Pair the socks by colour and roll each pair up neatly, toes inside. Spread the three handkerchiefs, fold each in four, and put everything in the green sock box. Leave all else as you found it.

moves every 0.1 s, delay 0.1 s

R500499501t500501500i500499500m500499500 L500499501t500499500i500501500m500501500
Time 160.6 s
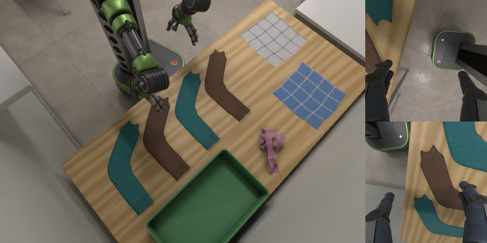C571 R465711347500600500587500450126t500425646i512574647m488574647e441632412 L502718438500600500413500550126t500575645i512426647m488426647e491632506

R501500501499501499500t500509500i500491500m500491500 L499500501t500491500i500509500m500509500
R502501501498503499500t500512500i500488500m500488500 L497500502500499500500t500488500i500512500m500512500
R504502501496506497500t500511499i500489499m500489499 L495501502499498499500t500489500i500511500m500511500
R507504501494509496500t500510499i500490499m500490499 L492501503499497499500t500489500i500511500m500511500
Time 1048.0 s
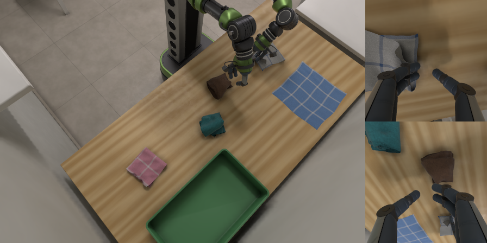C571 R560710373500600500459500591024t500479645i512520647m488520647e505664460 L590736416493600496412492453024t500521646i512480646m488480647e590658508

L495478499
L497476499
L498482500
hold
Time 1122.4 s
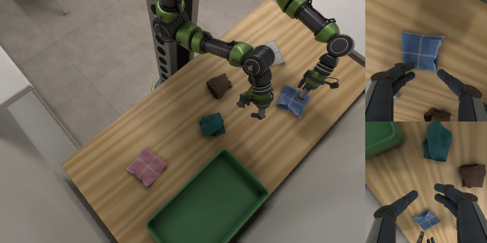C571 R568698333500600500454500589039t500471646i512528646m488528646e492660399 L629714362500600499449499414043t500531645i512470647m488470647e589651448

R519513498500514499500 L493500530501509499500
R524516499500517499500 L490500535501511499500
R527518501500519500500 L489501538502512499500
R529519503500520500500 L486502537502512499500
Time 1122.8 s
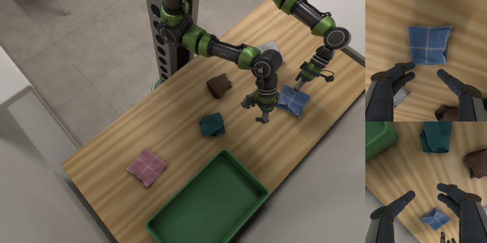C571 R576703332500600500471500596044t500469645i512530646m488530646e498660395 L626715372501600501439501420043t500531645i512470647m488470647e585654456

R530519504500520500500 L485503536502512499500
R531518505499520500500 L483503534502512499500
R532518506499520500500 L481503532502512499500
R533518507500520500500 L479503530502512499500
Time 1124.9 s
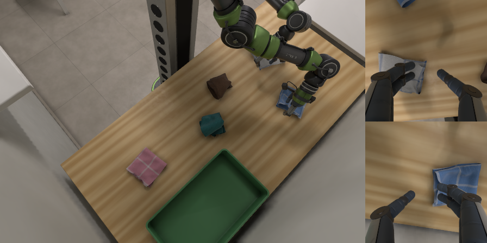C571 R619725347500600499549501587044t500469645i512530646m488530646e547645383 L600725405505600502409505459043t500531645i512470647m488470647e566660483

hold
hold
B500504499
B501514498
B501529496
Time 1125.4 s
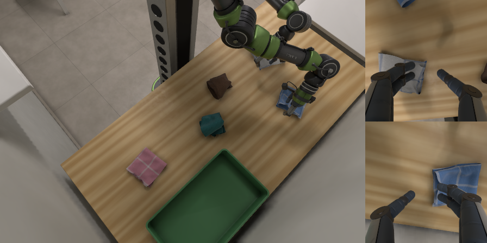C571 R619725347500600500549500587044t500469645i512530646m488530646e548645383 L600725405505600502409505459043t500531645i512470647m488470647e566660483

R502499503500500500500 B502543494
B502552492
R503498505 B503556491
R500499502 B503555491
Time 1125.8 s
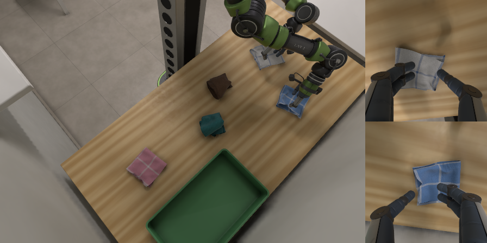C571 R630725359500600500551500586044t500469645i512530646m488530646e557645394 L611725417505600502408505461043t500531645i512470647m488470647e577660494

B503549492
B502538494
B501523497
hold
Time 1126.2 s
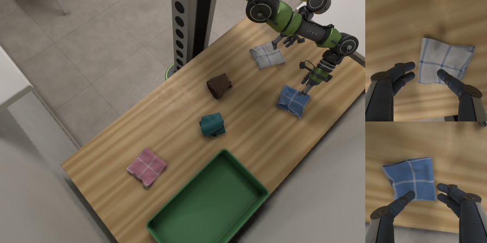C571 R641725372500600500553501585044t500469645i512530646m488530646e569645409 L624725430504600502407504463043t500531645i512470647m488470647e592660508

hold
hold
hold
hold
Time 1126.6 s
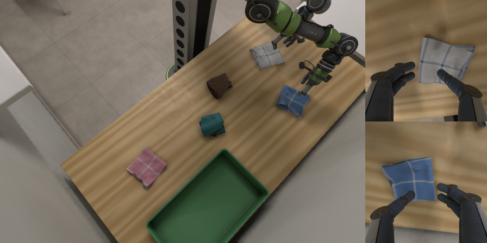C571 R640725371500600500553500585044t500469645i512530646m488530646e570645410 L623725429505600502407505463043t500531645i512470647m488470647e593660509

hold
hold
hold
hold
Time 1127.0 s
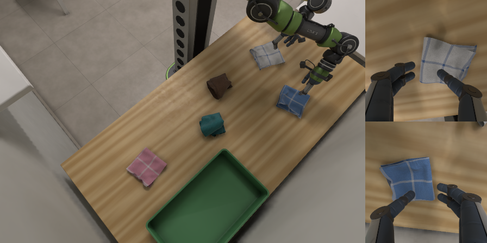C571 R641725372500600500553500585044t500469645i512530646m488530646e570645410 L624725430504600502407505463043t500531645i512470647m488470647e593660509

hold
hold
hold
R499502501500499500500 L499502501500500501500
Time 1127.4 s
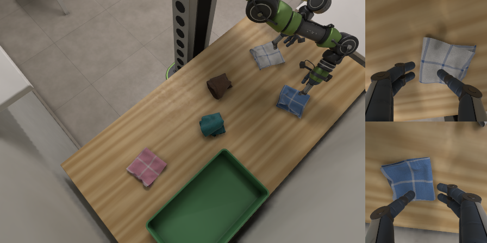C571 R641725371500600500553500585044t500469645i512530646m488530646e570645410 L624725430505600502407505463043t500531645i512470647m488470647e593660509

R497505501499498500500 L498506502499500502500
R496511501499497500500 L497511502499500503500
R494515501499496501500 L497515503498501504500
R495517501499496501500 L497517502498501504500
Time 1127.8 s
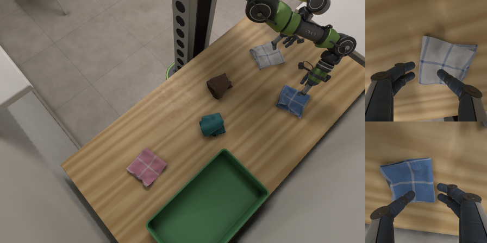C571 R640728372500600499551501586044t500469645i512530646m488530646e570645410 L623728431502600501407502463043t500531645i512470647m488470647e593660509

R497518501499496501500 L498518502498501504500
R498518501499497500500 L499518501
R499518500 L499518501
R499515500 L499515501
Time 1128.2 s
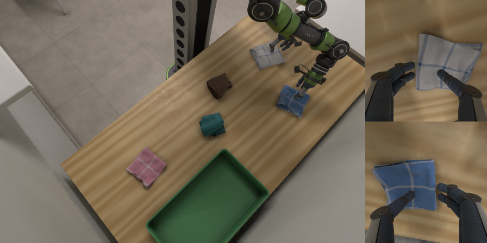C571 R639734372499600498547502588044t500469645i512530646m488530646e572644410 L623734431498600499407498464043t500531645i512470647m488470647e594660508

R499511500 L499512501
hold
L499503500
hold
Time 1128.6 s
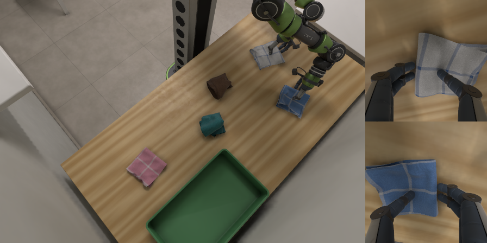C571 R639738372499600498547502588044t500469645i512530646m488530646e574642410 L623738431498600499407498464043t500531645i512470647m488470647e594660507

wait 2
R499500500
R499502500 L499501501
R499503500 L499503501
R499504501 L499504501
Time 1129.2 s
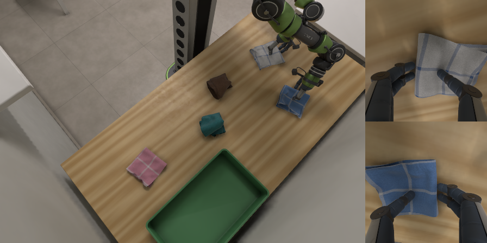C571 R639739372499600498547502588044t500469645i512530646m488530646e575642409 L623738431498600499407498464043t500531645i512470647m488470647e594660507

R499504501 L499504500
R499504501 L499504500
R499505500 L499505500
hold
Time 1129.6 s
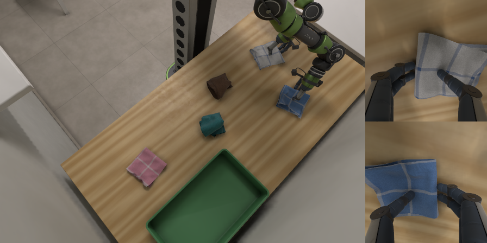C571 R639739372499600498547502588044t500468645i512529646m488530646e577640409 L623739431498600499407498464044t500531645i512470646m488470646e594660507

Ri500501501
Rt500501500m500501501
Lt500501501
hold
Ri500502501
Li500501501
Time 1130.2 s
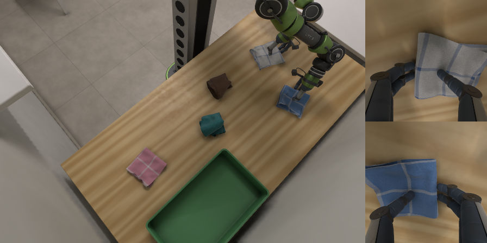C571 R639739372499600498547502588044t500469645i512529646m488529646e577640409 L623739431498600499407498464044t500531645i512470646m488470646e595660507

Rm500501501 Lm500500501
Ri500502502m500501502
Rt500502500i500500501m500500501 Lt500499500i500502500m500501500
R497504500t500505501i500496501m500496501 L498504500t500495500i500505500m500505500
R497503499501500500500t500505500i500495500m500495500
R496503498t500505500 L497503499t500495500i500505500
R496502497t500506500i500495500m500494500 L497503499t500495500i500505500m500505500
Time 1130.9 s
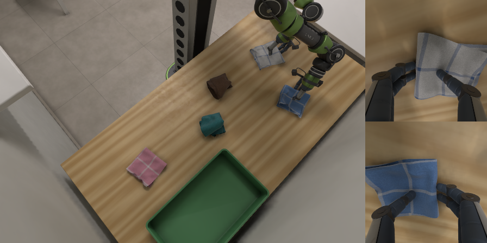C571 R640739372499600499547502588039t500471646i512527647m488528647e576641409 L623739431498600499407498464039t500529645i512472647m488473647e594660507

R496502498i500495500m500495500 L496503499t500495500i500505500m500505500
R496502498t500505500i500495500m500495500 L496503500t500495500i500505500m500505500
R496503498t500505500i500495500m500495500 L496502500t500495500i500505500m500505500
R496503498t500505500i500495500m500495500 L496502500t500496500i500505500m500505500
